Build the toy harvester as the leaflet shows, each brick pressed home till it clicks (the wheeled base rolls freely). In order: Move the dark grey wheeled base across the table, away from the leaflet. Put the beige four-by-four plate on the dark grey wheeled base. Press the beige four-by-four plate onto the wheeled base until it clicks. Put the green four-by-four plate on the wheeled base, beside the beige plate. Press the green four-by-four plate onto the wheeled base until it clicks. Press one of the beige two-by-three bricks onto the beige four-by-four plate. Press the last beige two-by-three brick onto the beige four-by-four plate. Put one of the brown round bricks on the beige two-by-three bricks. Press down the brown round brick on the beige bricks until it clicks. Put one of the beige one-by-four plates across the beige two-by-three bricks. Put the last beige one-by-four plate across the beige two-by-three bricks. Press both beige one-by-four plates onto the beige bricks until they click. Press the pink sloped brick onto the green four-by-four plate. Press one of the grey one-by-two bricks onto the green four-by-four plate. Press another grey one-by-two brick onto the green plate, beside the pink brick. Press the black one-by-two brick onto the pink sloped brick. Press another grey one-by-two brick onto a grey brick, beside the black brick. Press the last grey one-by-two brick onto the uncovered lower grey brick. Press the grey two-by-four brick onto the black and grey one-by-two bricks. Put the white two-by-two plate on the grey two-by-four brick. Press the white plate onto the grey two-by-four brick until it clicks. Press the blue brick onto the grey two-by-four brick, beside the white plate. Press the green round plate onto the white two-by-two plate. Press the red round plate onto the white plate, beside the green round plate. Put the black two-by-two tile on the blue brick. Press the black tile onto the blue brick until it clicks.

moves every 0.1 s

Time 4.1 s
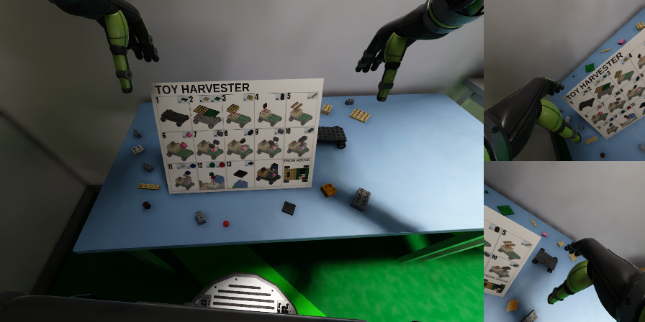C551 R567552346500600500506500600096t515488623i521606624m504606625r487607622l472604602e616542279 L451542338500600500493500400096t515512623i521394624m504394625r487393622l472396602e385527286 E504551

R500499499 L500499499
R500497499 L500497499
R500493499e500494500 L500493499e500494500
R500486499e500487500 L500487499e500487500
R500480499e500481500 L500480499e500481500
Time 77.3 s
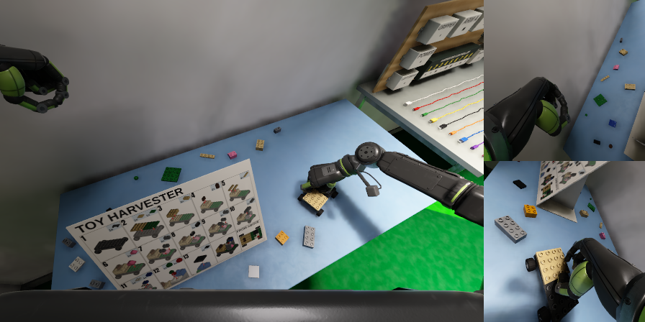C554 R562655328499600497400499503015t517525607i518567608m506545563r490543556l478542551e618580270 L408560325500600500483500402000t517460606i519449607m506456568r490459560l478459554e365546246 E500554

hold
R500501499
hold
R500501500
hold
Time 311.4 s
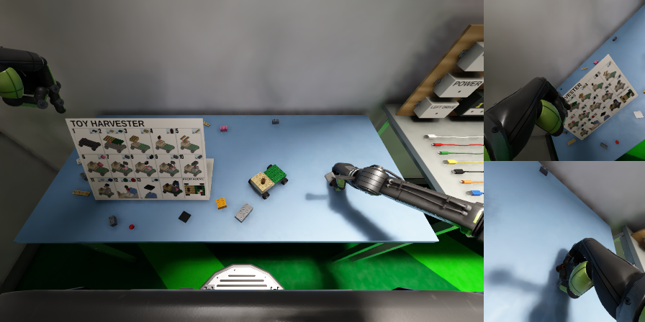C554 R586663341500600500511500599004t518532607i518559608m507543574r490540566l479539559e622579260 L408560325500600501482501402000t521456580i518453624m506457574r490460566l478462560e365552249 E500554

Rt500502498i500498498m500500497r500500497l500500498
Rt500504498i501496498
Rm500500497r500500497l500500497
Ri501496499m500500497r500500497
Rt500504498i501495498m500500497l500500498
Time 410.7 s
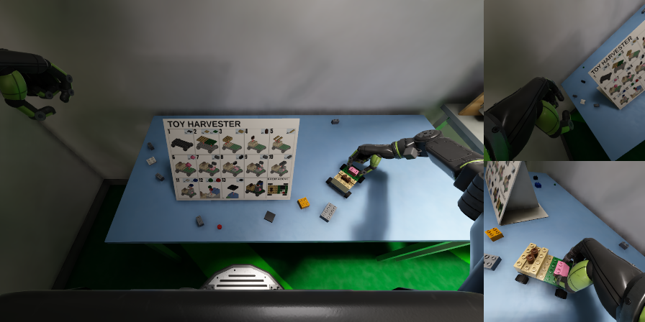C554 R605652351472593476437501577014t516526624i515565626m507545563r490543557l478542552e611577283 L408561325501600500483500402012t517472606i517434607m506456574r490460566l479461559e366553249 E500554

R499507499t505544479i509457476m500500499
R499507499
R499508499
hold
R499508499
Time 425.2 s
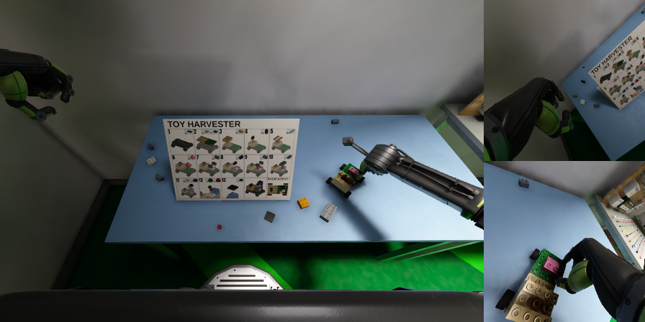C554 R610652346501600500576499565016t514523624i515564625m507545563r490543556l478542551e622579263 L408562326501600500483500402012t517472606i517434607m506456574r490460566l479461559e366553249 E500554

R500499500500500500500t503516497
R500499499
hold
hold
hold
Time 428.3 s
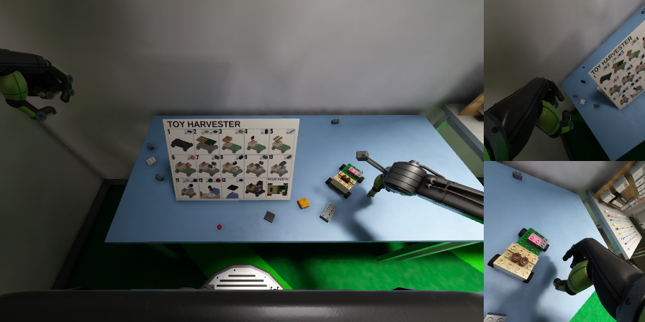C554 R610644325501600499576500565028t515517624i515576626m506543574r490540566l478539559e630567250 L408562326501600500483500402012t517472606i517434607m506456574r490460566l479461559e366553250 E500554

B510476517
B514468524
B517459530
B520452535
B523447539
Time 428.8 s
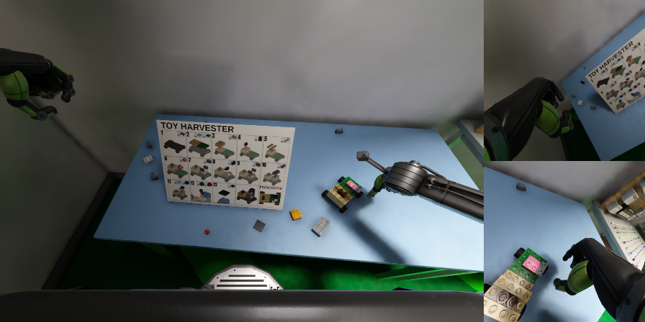C554 R610644325501600499576500565028t515517624i515576626m506543574r490540566l478539559e630567250 L409561326501600500483500402012t517472606i517434607m506456574r490460566l479461559e366553250 E500554

B525443543
B526440545
B527439546
B527439546
B526441545
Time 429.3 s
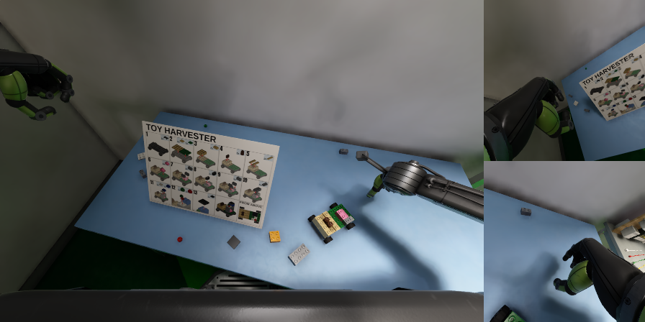C554 R609644326501600499576500565028t515517624i515576626m506543574r490540566l478539559e629567250 L408561326500600500483500402012t517472606i517434607m506456574r490460566l479461559e365553249 E500554

B525444542
B522449538
B519455533
B516462528
B512471521
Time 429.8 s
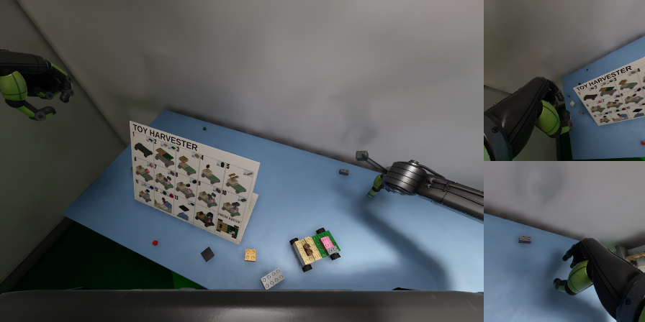C554 R609644325501600499576500565028t515517624i515576626m506543574r490540566l478539559e628567249 L408561325500600500483500402012t517472606i517434607m506456574r490460566l479461559e364553248 E500554

B508480515
B504490507
hold
hold
hold
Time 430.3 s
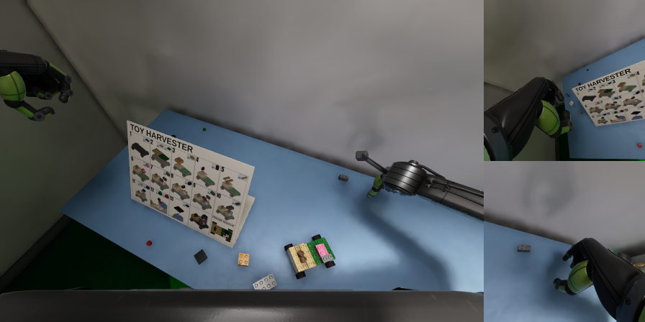C554 R609644325501600499576500565028t515517624i515576626m506543574r490540566l478539559e629567249 L408562325501600500483500401012t517472606i517434607m506456574r490460566l479461559e365553248 E500554

hold
hold
hold
hold
hold
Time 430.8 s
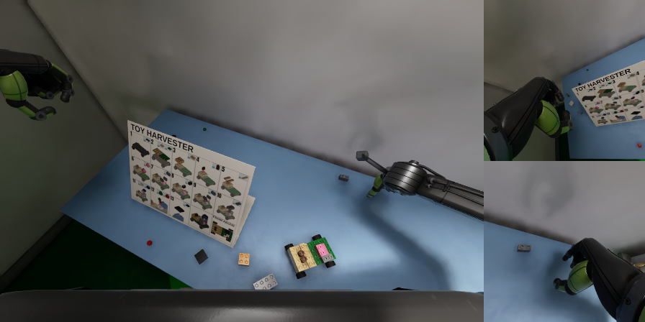C554 R609644325501600499576500565028t515517624i515576626m506543574r490540566l478539559e629567249 L408562325500600500483500402012t517472606i517434607m506456574r490460566l479461559e365553249 E500554

R499498500t500499500i500501500
R498494504500498500500t500496500i500505500
R496490508500495500500
R494491512500485500500
R493496514500475500500
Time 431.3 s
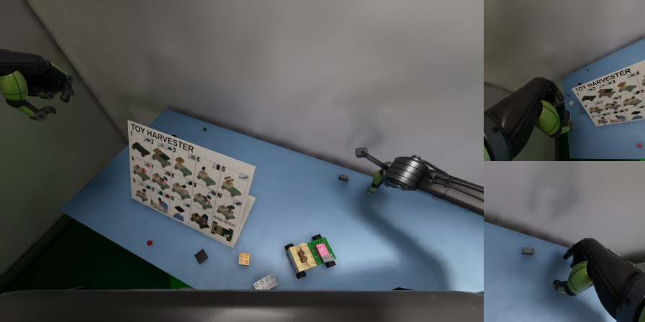C554 R608641329501600499568500573033t515514624i515581626m506544574r490540566l478539559e629566250 L408562326501600500483500402012t517472606i517434607m506456574r490460566l479461559e365553249 E500554

R494499513500470500500
R494499511500469501500
R495499510500468501500
R495500510500468501500
R496500509500468501500
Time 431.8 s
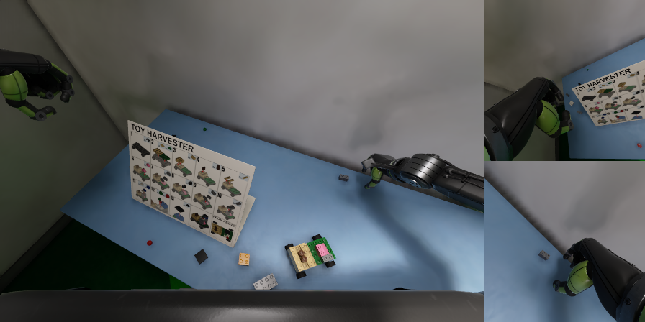C554 R604642336501600499517501599034t515513624i515581626m506544574r490540566l478539559e630563248 L408562326501600500483500402012t517472606i517434607m506456574r490460566l479461559e365553249 E500554

R496501509500468501500
R496500509500470500500
R496500508500472500500
R496501507500472501500
R496502507501472501500
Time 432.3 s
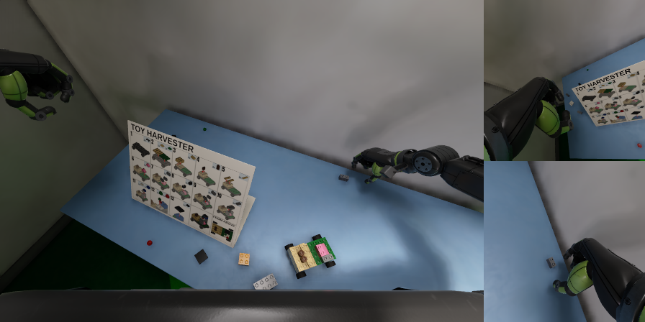C554 R602643341501600499463502593034t515513624i515581626m506544574r490540566l478539559e629565252 L408562325500600500483500402012t517472606i517434607m506456574r490460566l479461559e365553249 E500554

R495502508501471501500
R495503508500469500500
R494504509500468501500
R494506509500467501500
R496508508500469501500e481516532
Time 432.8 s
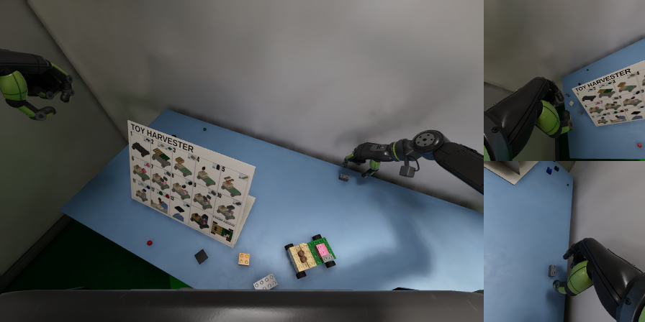C554 R600645345500600500422501563034t515513624i515581626m506544574r490540566l478539559e623574263 L408562325500600500483500402012t517472606i517434607m506456574r490460566l479461559e365553249 E500554

R497511506500473500500
R498513503500480500500
R498515500500490500500
R500512499
R500506499
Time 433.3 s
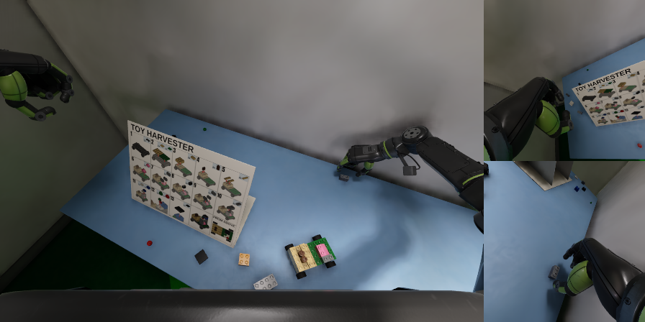C554 R599652348500600500405500532034t515513624i515581626m506544574r490540566l478539559e616580273 L408562325500600500483500402012t517472606i517434607m506456574r490460566l479461559e365553248 E500554

hold
hold
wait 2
R501499499
hold
R500499499
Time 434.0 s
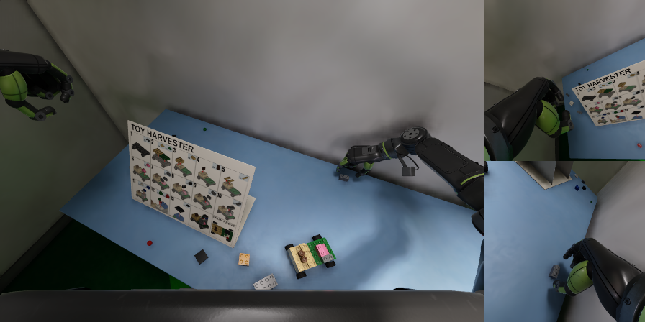C554 R599653348500600500405500532034t515513624i515581626m506544574r490540566l478539559e615580274 L408562325501600500483500402012t517472606i517434607m506456574r490460566l479461559e365553249 E500554

hold
hold
R500504500500499500500t500506500i500495500
R500510500
R500512500501499500500i500495500
R500512499501499500500t500504500i500494500
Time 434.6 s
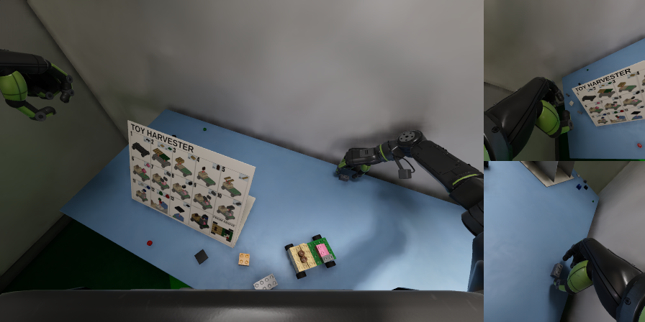C554 R599657348500600500405500531026t515519624i515576626m506544574r490540566l478539559e614582275 L408562325500600500483500402012t517472606i517434607m506456574r490460566l479461559e365553249 E500554

R500511499t500503500i500494500
R499509499t500503500i500494500
R500505499t500504500i500494500
Rt500504500i500494500
Rt500504500i500494500
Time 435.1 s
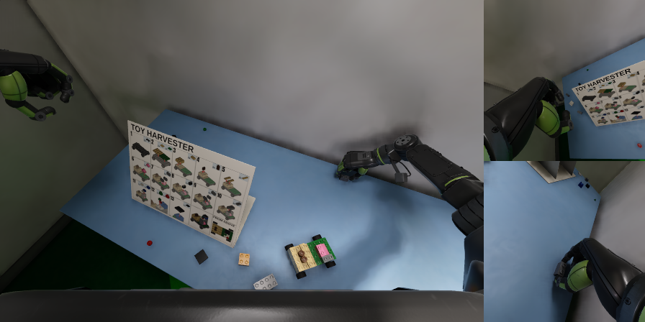C554 R599661348500600500405500530017t515523624i515568626m506544574r490540566l478539559e612585276 L408562325501600500483500402012t517472606i517434607m506456574r490460566l479461559e365553249 E500554

Rt500501500i499498499
Rt501505499i501493498
Rt501511497i502488496m500500497r500500497l501500498
Rt501516496i502484496
Rt501516496m500500497r500500497l501500497
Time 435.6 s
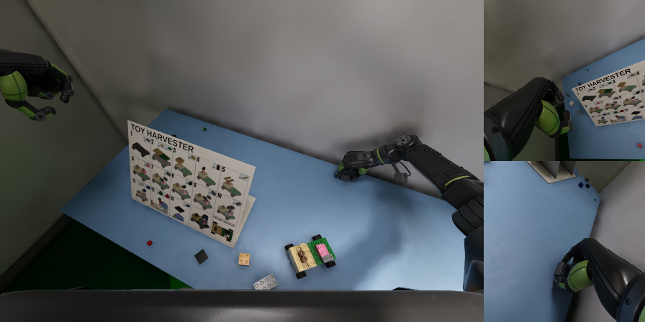C554 R599661348500600500405500530015t515524624i515566625m506544571r490540563l479539557e612585276 L408562325500600500483500402012t517472606i517434607m506456574r490460566l479461559e365553249 E500554

R500497499m500500497r500500497
R500491498m500500497r500500497l500500498
R500483494m500500497r500500497l500500498
R501478482
R500477470m500500497r500501497l500501498e527479469
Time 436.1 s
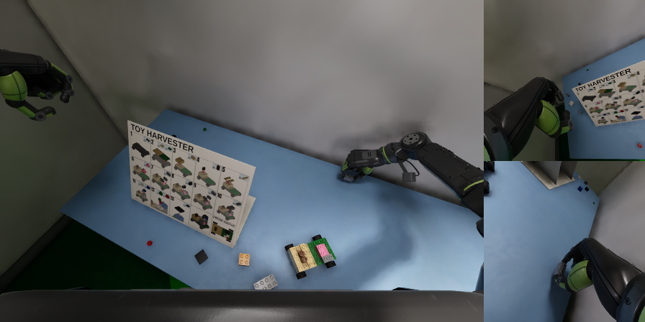C554 R599654343501600501405500530015t515524624i515566625m506544568r490540560l479540554e617581271 L408562325501600500483500402012t517472606i517434607m506456574r490460566l479461559e365553248 E500554

R500479464
R500483465
R500488472m500500497r499501498l500501498
R500491480
R499495489
